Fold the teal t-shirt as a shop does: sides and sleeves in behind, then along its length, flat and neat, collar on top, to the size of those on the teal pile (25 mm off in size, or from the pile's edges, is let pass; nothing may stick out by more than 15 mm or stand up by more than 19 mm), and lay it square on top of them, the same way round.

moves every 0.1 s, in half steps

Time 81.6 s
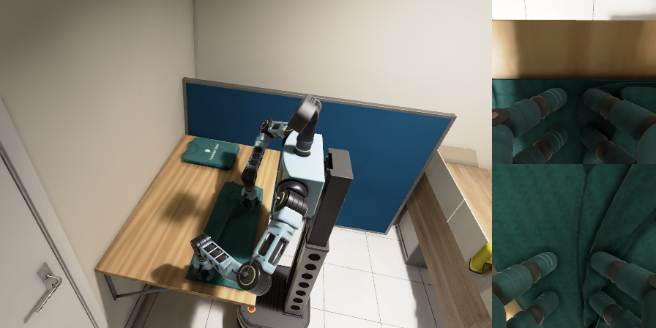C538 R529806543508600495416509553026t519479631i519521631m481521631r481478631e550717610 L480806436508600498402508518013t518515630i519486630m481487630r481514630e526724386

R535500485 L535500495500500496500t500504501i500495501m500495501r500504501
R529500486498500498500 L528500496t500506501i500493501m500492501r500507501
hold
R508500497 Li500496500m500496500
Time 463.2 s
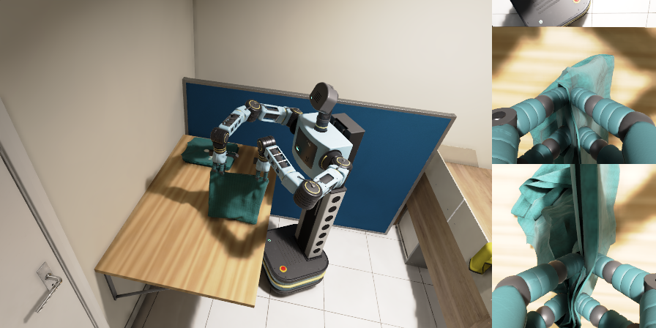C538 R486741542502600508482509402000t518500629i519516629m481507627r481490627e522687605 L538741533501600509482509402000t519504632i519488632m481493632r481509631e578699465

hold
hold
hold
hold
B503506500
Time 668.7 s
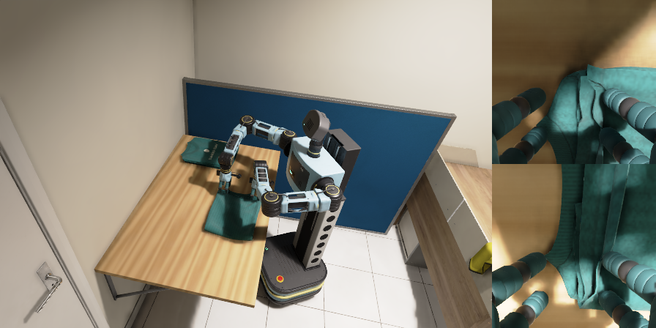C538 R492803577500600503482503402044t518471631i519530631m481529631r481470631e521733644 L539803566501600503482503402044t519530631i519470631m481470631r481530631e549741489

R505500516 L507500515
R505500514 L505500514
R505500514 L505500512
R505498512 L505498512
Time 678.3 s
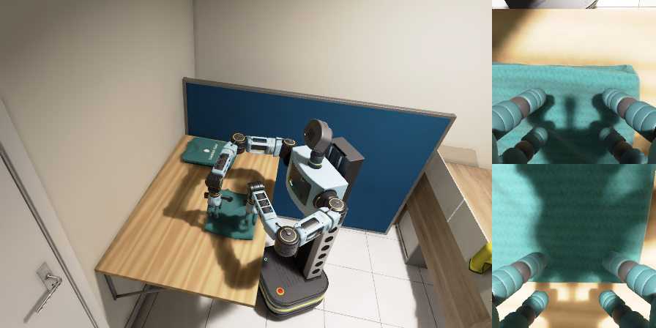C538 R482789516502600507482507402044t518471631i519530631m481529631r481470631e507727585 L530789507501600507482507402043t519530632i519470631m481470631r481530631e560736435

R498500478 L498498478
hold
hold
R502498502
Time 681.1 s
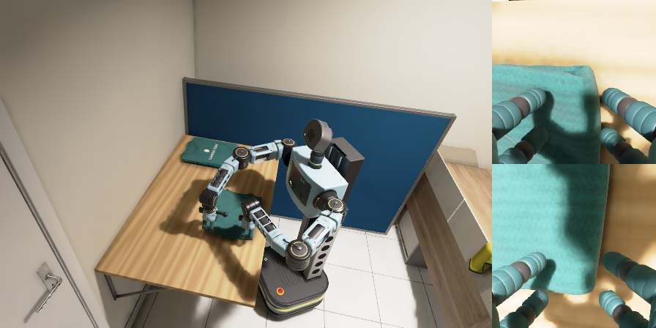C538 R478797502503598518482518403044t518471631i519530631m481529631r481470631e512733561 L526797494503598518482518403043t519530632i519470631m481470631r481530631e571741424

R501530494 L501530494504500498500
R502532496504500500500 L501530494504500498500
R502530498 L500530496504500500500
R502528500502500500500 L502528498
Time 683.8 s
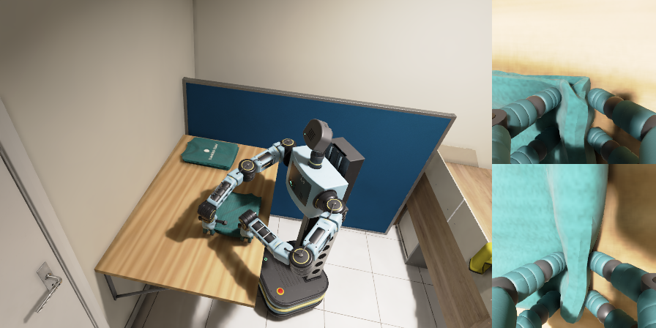C538 R479807504507594534483535408013t518488632i519518632m481515632r481483632e521741546 L526807496506594534483535408018t519517631i519483631m481482631r481518631e575749422

Rt500507499i500494499m500493499r500506499 L503500508508500499500t500496500i500506500m500505500r500501500
R503500508504500500500t500507499i500493499m500493499r500507499 L501500506t500495500i500506499m500505500
Rt500502499i500493499m500493499r500507499 Lt500495500i500507499m500505500
R503500506i500498499m500493499 Lt500501500i500507499m500506500
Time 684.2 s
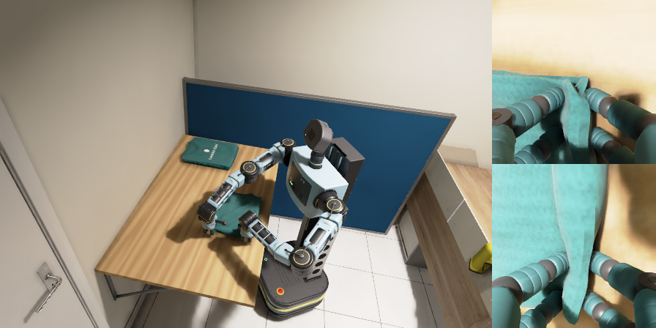C538 R479807505507593537483537409010t518490632i519516632m481511632r481486632e523742544 L527807497507593537483538409012t519514632i519486632m481485632r481520631e576750422

Ri500498499m500493499r500507499 Li500507499m500506499
Rt500507498i500491497m500492497r500508497 Lt500501499i500507499m500507499
Rt500518491i500473487m500475486r500526486 Li500507499m500507499
Rt500527483i500460474m500462472r500539473 Li500507499
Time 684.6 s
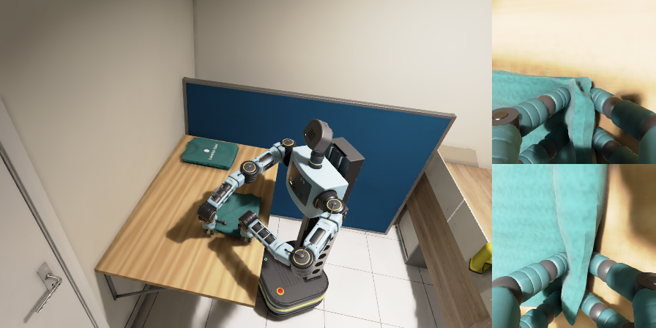C538 R479807505507593537483538409005t518492631i519513631m481509631r481488632e523742544 L527807497507593537483538409011t519517631i519490632m481490632r481520631e576750422

Rt500530479i500457467m500458465r500543466 Lt500499500i500507499m500506499
Ri500458468 Li500507499m500507499
Lt500499500i500505499
Ri500459469 Li500504498m500503499
Lt500487495i500520489m500518490r500482494
R502498502498500500500 L502498502498498500500t500476488i500534476m500533477r500466483
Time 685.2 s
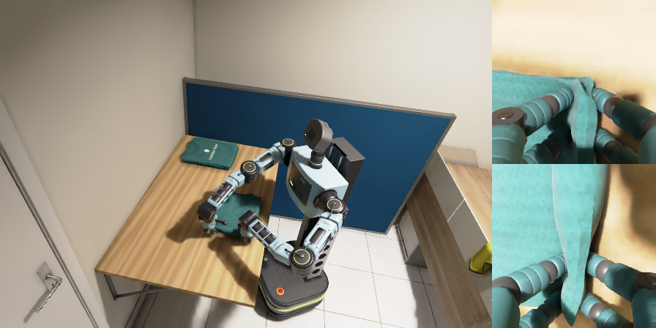C538 R479807505507593537483538409003t518492631i519512630m481508631r481489631e523742544 L527807497507593537483538409008t519517631i519494632m481493632r481520631e576750422

R502490504496500500500 L502490504496498502500t500469482i500542463m500541464r500457471
R503482508494500501500 L501482506494500501500m500540466r500460473
R503476510492500501500 L501476508492500501500t500473485
R503470512490500503500e463468553 L503472510490500501500i500541464
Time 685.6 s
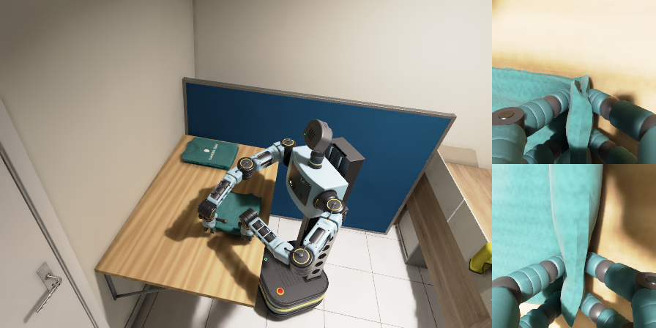C538 R479805506506594535483535408003t518493631i519512630m481508631r481489631e518740550 L526805497506594535483535408003t519514629i519495631m481494631r481515630e575749422

R505468514490500501500 L505470512488500503500
R507468517488500501500 L505470512488500503500
R505470516488502501500 L505470514488500503500
R505472516488502503500 L505472516488500501500
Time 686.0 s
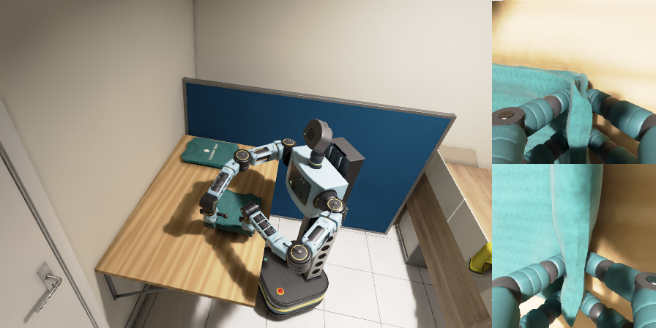C538 R480800508505596528483529406003t518493631i519512630m481508631r481489631e513734559 L527800499505596528483529406003t519514629i519495631m481494631r481515630e572745424

R505472516488500503500 L503472516486500503500
R505476516488500501500 L503476514486500503500
R505478516488500501500 L503480514488500503500
R505484514490500501500 L505486512490500501500
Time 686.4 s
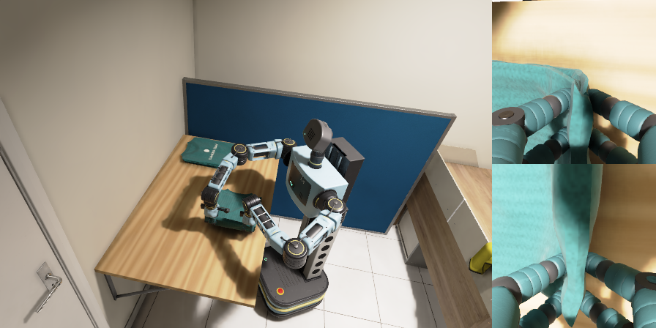C538 R480796510504598521483522404003t518493631i519512630m481509631r481489631e510732568 L527796501503598521483521404003t519514629i519495631m481495631r481516630e568742427

R505488510492500501500 L503488512492502501500
R503492506 L503492508
hold
R502498502498502500500
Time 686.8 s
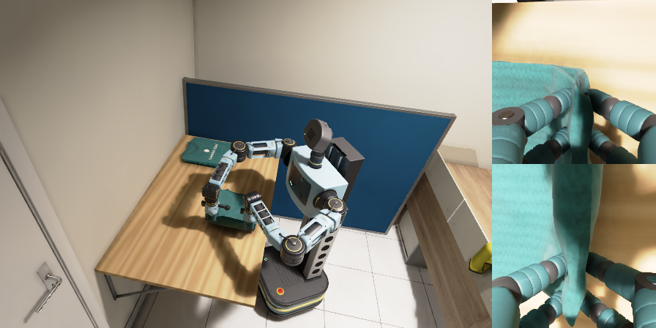C538 R480794511503598518483518403003t518493630i519512630m481509631r481489631e509731571 L527794503503598517482518403003t519514629i519495631m481495631r481516630e566741428

hold
hold
R502498502500500500500
R502496504 L502496502498498500500
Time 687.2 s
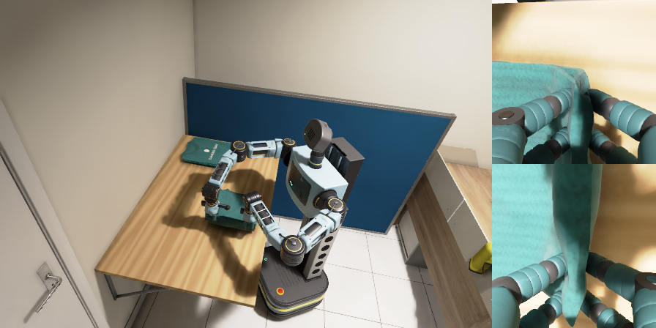C538 R480794511503598517482517403003t518493630i519512630m481509631r481489631e509731572 L527794503503598517482518403003t519514629i519495631m481495631r481516630e566741428

R503490508498500500500 L503490508496498500500
R505484514494500501500 L505484514494500501500
R504476520492500501500 L506476521492500501500
R506470525490500503500 L506470525490500503500
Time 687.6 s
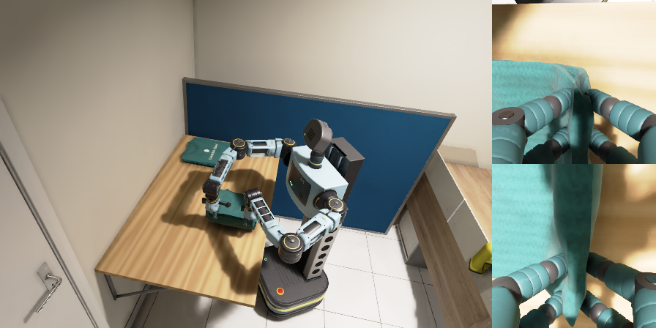C538 R481791513503599514482514403003t518493630i519512631m481509631r481489631e508730576 L528791505503599514483514403003t519514629i519495631m481495631r481516630e564740430

R506464527490500503500 L508464529490500503500
R508462529488500501500 L507462531488500503500
R507462531488500501500 L507462533488500501500
R507462531488500501500e502482552 L507462533488500501500
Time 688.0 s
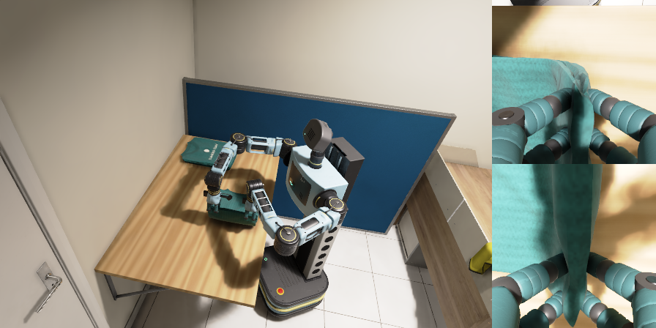C538 R481785518501600507482507402003t518493630i519512631m481509631r481489631e507727585 L529785510501600507482507402003t519514629i519495631m481495630r481516630e560736436

R508464529490502501500 L507464531488500501500
R508466527490502501500 L508466529490500503500
R506470521492500501500 L508472523492500503500
R505478516494500501500 L506478519494500501500
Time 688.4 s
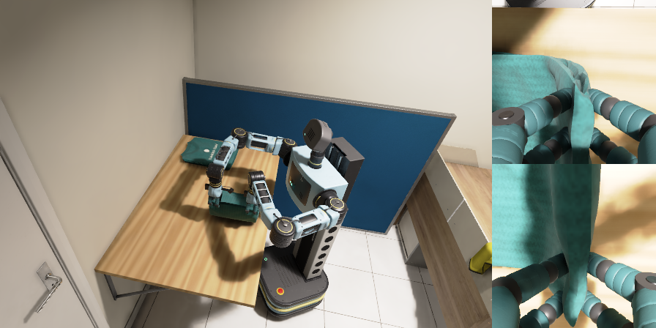C538 R482780522500600501482501402003t518493630i519512631m481509632r481490631e508725593 L530780515500600502482501402003t519514629i519495631m481495630r481516630e556731442

R503486510
hold
L502496500
hold
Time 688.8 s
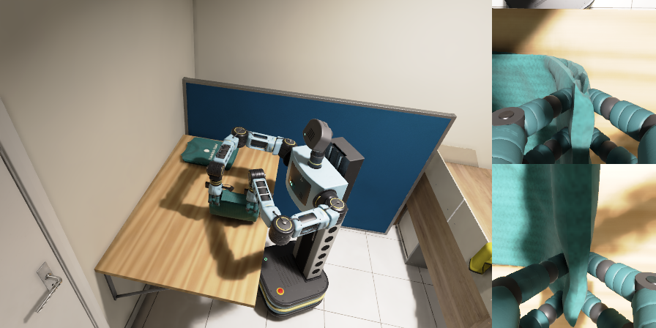C538 R482779523500600500482500402003t518493630i519512631m481509632r481490631e508724595 L530779516500600500482501402003t519514629i519495631m481495630r481516630e555730444

hold
hold
R502496500 Le500490502
R502490500e500492498 L502492498e500486500
R502482498e500482498 L502482498e500478500
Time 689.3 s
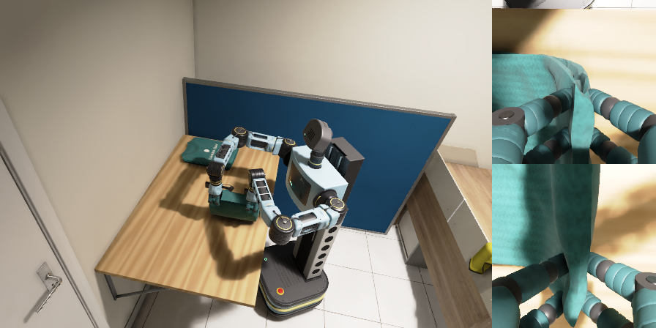C538 R482778523500600500482500402003t518493630i519512631m481509632r481490631e508724595 L530778516500600500482500402003t519514629i519495631m481495630r481516630e555729444

R504472498e500472498 L502472500e500472500
R504462498e500464498 L502462500e500464502
R504452500e500458498 L502454500e500458502
R502446500e500454498 L502446500e500454502
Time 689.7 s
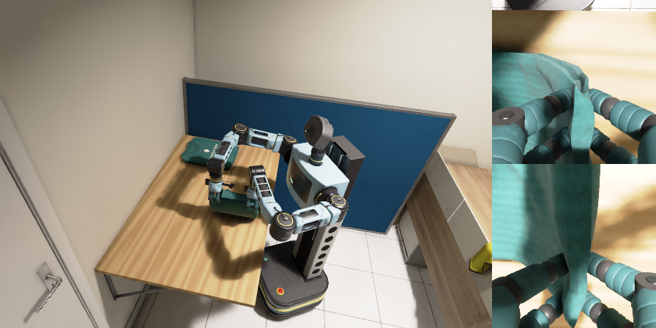C538 R482772523500600500482500402003t518493630i519512631m481509632r481490631e508718595 L530772516500600501482501402003t519514629i519495631m481495630r481516630e555723444

R502448500e500454498 L504448498498500502500e500454500
R502450500e500456498 L504450498e500456500
R502454500e500460498 L502456498e500458500
R502460500e498464498 L502460500e500462500
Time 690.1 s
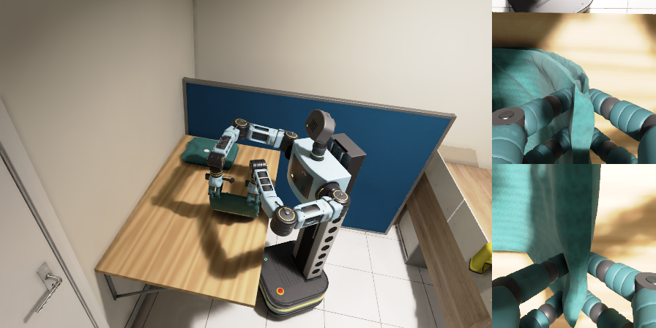C538 R482764523500600500482500402003t518493630i519512631m481509632r481490631e508710595 L530764516500600500482500402003t519515629i519495631m481495630r481516630e555716444

R502454500e498458498 L502454500e500456500
R502450500e498450498 L502450500e500450500
R502442500e500444498 L502442500e500444500
R504448500e500448498 L504448500e500448500
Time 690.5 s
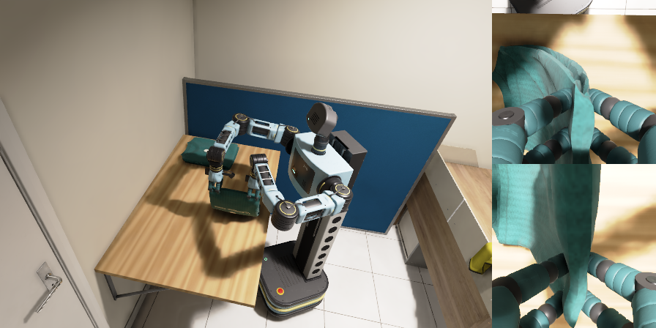C538 R482756523500600500482500402003t518493630i519512631m481509632r481490631e508702595 L530756516500600500482500402003t519514629i519495631m481495630r481516630e555707444

R502450498e500454498 L504452500e500452500
R502452498e498456498 L502454498e500454498
R502448498e498452498 L502448498e500450498
R504444500e500446498 L502444498e500446498
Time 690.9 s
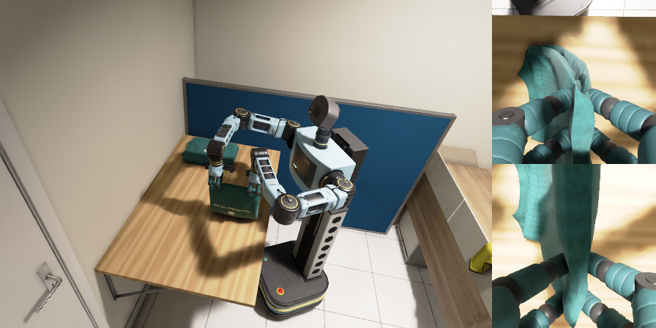C538 R482747523500600500482500402003t518493630i519512631m481509632r481490631e508694595 L530747516500600500482500402003t519514629i519495631m481495630r481516630e555699444

R504448500e500448498 L504448500e500450500
R504450500e500452498 L504450500e500452500
R502452500e500456498 L502452500e500454500
R502454500e500458498 L502454500e500456500
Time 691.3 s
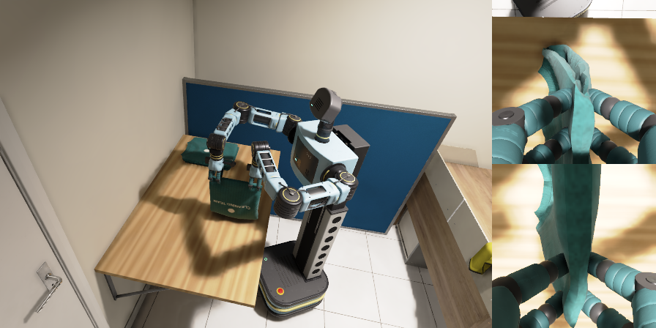C538 R482739523500600500482500402003t518493630i519512631m481509632r481490631e508685595 L530739516500600500482500402003t519514629i519495631m481495630r481516630e555690444

R502458500e500460498 L502458500e500460500
R502462500e498464498 L504464500e500464500
R502454500e498456498 L504454500e500456498
R502448500e498450498 L504448498e500450498
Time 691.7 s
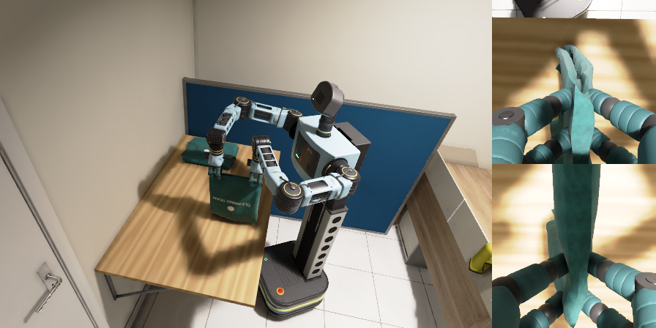C538 R482732523500600500482500402003t518493630i519512631m481509632r481490631e508678595 L530732516500600500482500402003t519514629i519495631m481495630r481516630e555683444

R504440498e500444498 L502440498e500444498
R504442498e500446498 L502444498e500446500
R504446498e500448498 L502446500e500448500
R502450500e500450498 L504450500e500450500
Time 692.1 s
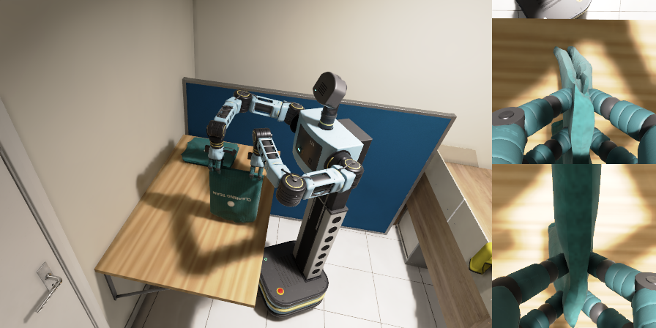C538 R482722523500600500482500402003t518493630i519512631m481509632r481490631e508668595 L530722516500600500482500402003t519514629i519495631m481495630r481516630e555674444

R502450500e500452498 L504450500e500450500
R502452500e500454498 L504452500e500454500
R504454500e500456498 L502454500e500456500
R504456500e500460498 L502456500e500458498
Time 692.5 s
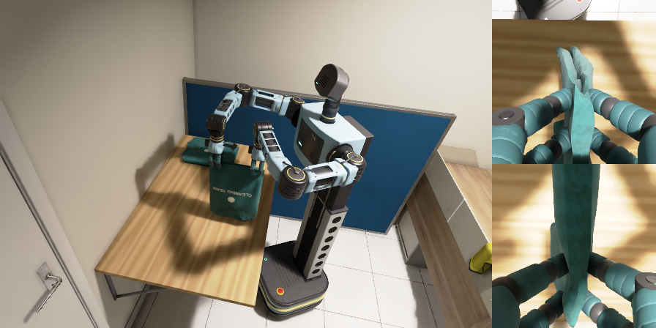C538 R482714523500600500482500402003t518493630i519512631m481509632r481490631e508660595 L530714516500600500482500402003t519514629i519495631m481495630r481516630e555666444

R504458500e498462498 L502458498e500460498
R502458500e498458498 L504460498e500458498
R502462498e498456498 L504464498e500458498
R502470498e498462496 L504470500e502466500
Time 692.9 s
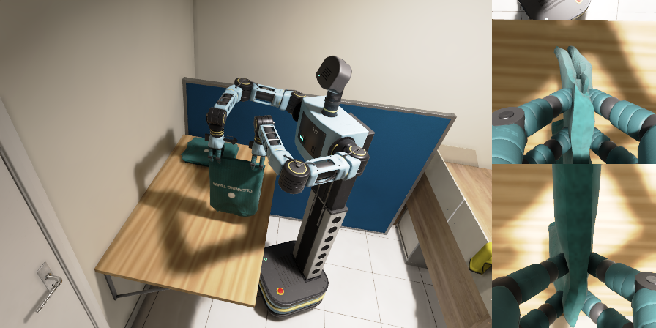C538 R482707523500600500482500402003t518493630i519512631m481509632r481490631e508653595 L530707515500600500482500402003t519514629i519495631m481495630r481516630e555658444

R504480498 L504480500e500476500
hold
hold
hold
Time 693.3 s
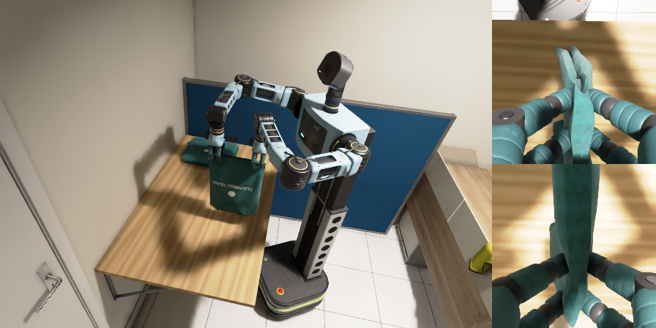C538 R482705523500600500482500402003t518493630i519512631m481509632r481490631e508650595 L530705516500600500482500402003t519514629i519495631m481495630r481516630e555655444

hold
hold
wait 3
R500498504496502502500 L498498496498502500500
R498498506494504501500 L495498492496504502500
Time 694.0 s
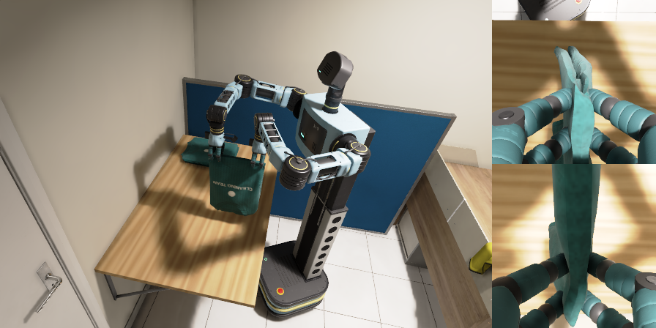C538 R482705523500600499481499402003t518493630i519512631m481509632r481490631e508650596 L529705515500600499482499402003t519514629i519495631m481495630r481516630e555655444

R493498509492506501500 L491498489494508501500
R491496509492510503500 L487498489492510503500
R489496509490512503500 L483498487490512503500
R487496509490514505500r500541468 L481498486490514505500
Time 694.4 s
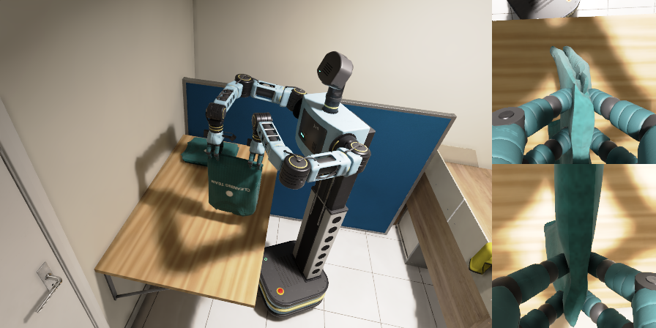C538 R480705525498600494476494403003t518493630i519512631m481509632r481490631e509651599 L526705513498600495476495403003t519515630i519495631m481495630r481516630e555654444

R485498509488516505500 L479498484487516507500
R485498511487518507500t501528481 L477498482487518507500
R483498513485520507500 L475498482485520507500i500540465
R483498513485522507500 L472498480485522509500
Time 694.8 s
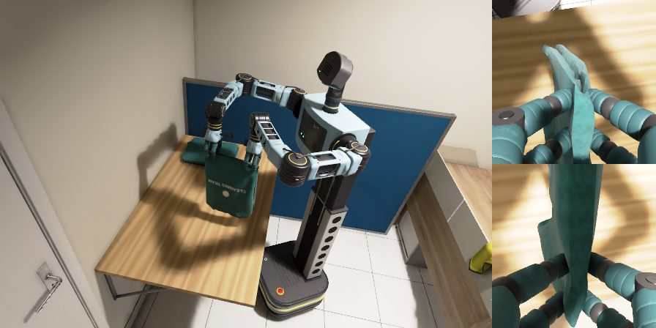C538 R477705527494599487467486407003t518494630i519512631m481509632r481490631e510652604 L522705510494599488466487407003t519515630i519495631m481495630r481516630e554653446

R483498513485522509500 L470498479485522511500
R483500513485522509500 L468498479485522511500
R483498513483524511500 L468498477483524511500
R483498513483524511500 L466498477483524513500
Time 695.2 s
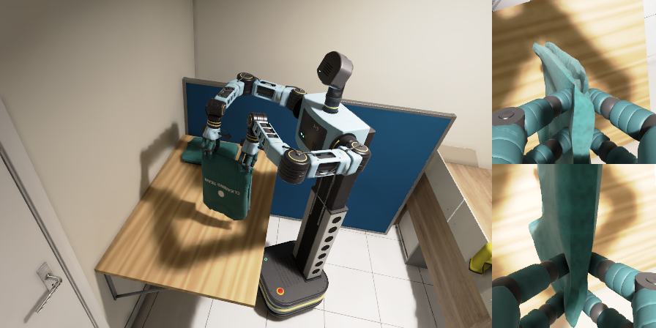C538 R473705529486597479455475414003t518494630i519512631m481509632r481490631e511653609 L516705506486597480455476414003t519515630i519495631m481495630r481516630e554651447

R483498513483526511500 L464500477483526513500
R483498513485526513500 L462498477485526515500
R483498513485526513500 L462500477485526515500
R485498511485526515500 L462498477487526515500
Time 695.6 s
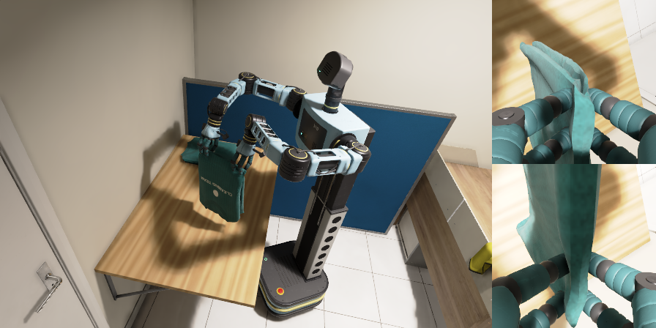C538 R469705531476593473445464424003t518494630i519512631m481509632r481490631e513654615 L508705502475593475445465424003t519514630i519495631m481495630r481516630e554649447

R485498509485524515500 L462498479487526515500
R487498509485524515500 L462498479487524515500
R487500509487524513500 L462498479487524517500
R489500509487526513500 L462500479487524517500
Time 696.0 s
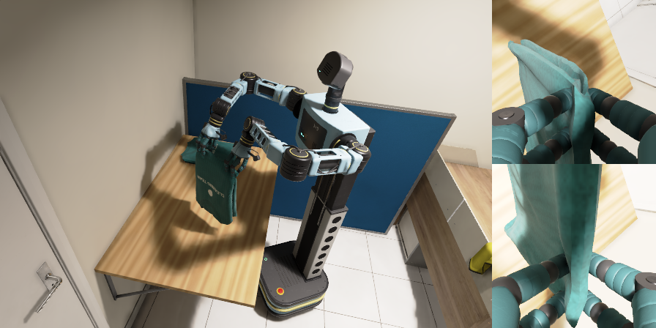C538 R466705533465589470439454436003t518494630i519512631m481510632r481490631e515655619 L501705499464589472438454436003t519514630i519495631m481495630r481516630e554648446

R489498507489524515500 L463500481489524515500
R491498507491522515500e505498508 L463500481491524515500
R492498505491522513500 L465498481491522515500
R492498505491520513500 L467498483493522515500
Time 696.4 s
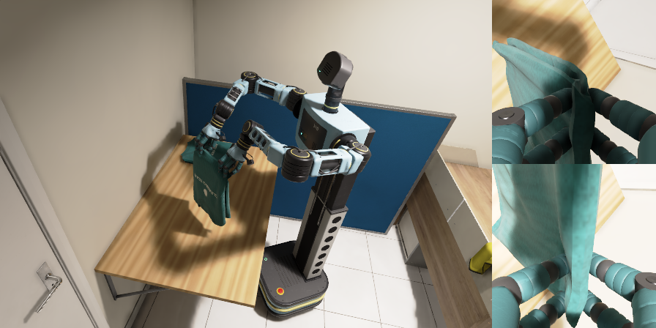C538 R463705534454583470435445448003t518494630i519512631m481509632r481491631e517656621 L493705496453584472434445448003t519514629i519496630m481495630r481516630e555648444

R492498503491520513500 L471498486493520513500
R494500503493518511500 L473498488493518511500
R496500502495516512500 L477498488493516511500
R498498502495514510500 L479498490495514510500
